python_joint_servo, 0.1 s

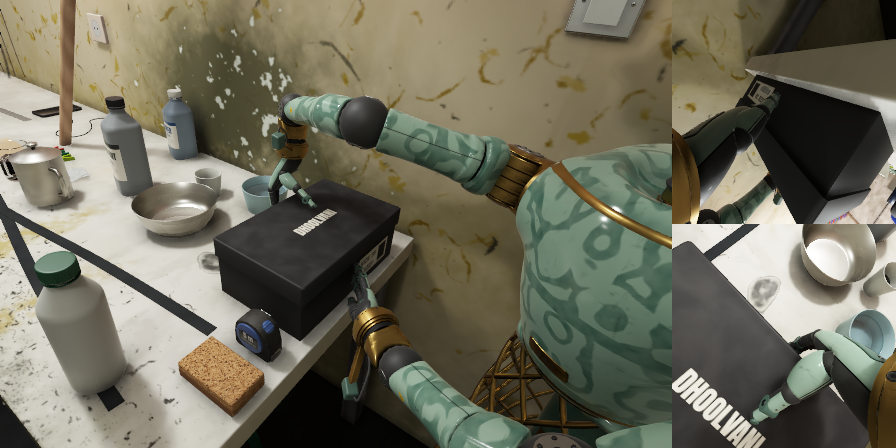R joints 107 22 -74 64 -109 83 151, 328 -447 841, -30 57 -77, 52 -58 -63, 81, tips 13 -11 103, 18 84 105, 4 88 106. L joints 74 -8 62 78 -91 23 -113, 328 -252 822, 60 -80 7, 77 60 23, 23, tips 47 -87 62, 23 -120 82, 3 -126 89. Torso joints 582. Camera 496 181 1235, -32 -78 -54, -94 34 7
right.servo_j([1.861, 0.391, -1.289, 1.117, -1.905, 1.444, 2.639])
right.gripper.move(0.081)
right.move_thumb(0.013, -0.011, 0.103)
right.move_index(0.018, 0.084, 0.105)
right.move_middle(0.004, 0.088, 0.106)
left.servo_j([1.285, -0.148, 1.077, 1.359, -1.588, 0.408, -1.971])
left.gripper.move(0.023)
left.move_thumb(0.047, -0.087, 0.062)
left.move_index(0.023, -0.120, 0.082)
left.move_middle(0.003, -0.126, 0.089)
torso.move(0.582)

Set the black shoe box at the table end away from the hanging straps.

right.servo_j([1.838, 0.459, -1.285, 0.985, -1.911, 1.479, 2.694])
right.gripper.move(0.079)
right.move_thumb(0.013, -0.010, 0.103)
right.move_index(0.018, 0.074, 0.107)
right.move_middle(0.004, 0.089, 0.105)
left.servo_j([1.262, -0.097, 1.105, 1.432, -1.491, 0.396, -2.121])
left.gripper.move(0.019)
left.move_thumb(0.047, -0.088, 0.062)
left.move_index(0.023, -0.122, 0.079)
left.move_middle(0.005, -0.119, 0.095)
